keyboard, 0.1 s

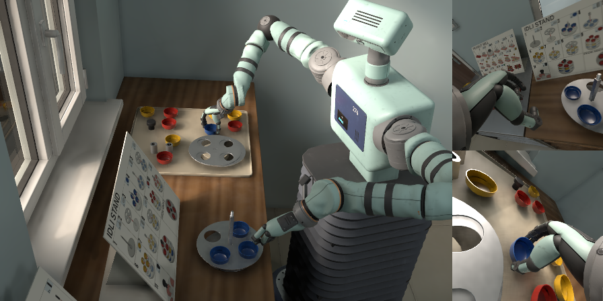R -7 1040 1601, 0 100 1, -76 -1 65, 51, tips 13 7 104, 17 70 106, 3 71 105. L 141 866 855, -20 93 31, 87 2 50, 27, tips 14 -12 90, 13 -66 91, 5 -36 62. Base. Camera 1070, 3 58 81, 100 -5 0

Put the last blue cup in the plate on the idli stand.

R> r4 s1 x17 thumb 0 5 -1 index 0 -4 -1 middle 0 -2 -1
